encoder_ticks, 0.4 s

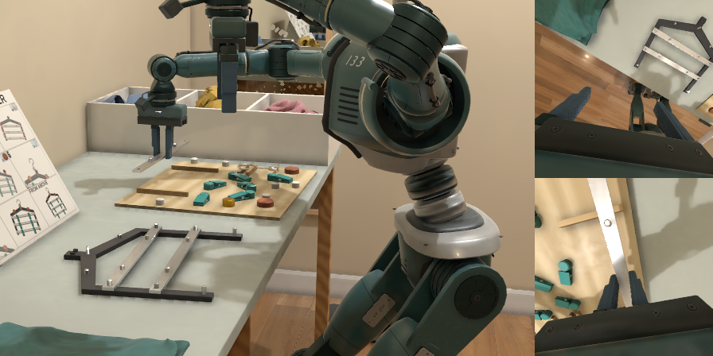R joints 79 69 -81 80 86 -88 -59, 476 -475 80, 0 0 -100, 94 -34 0, 19. L joints 145 63 -115 104 -61 109 -140, 371 330 346, 0 0 -100, 0 -100 0, 110. Torso joints 346. Base. Camera 451 1630 556, -11 -96 -25, -99 11 2
2949,2835,1122,2962,3031,1050,1372,19,3703,2766,743,3226,1359,3292,457,110,346,0,0,2048

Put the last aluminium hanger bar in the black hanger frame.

2949,2817,1148,3140,3022,1005,1560,10,3703,2766,742,3226,1358,3291,457,110,347,0,0,2048
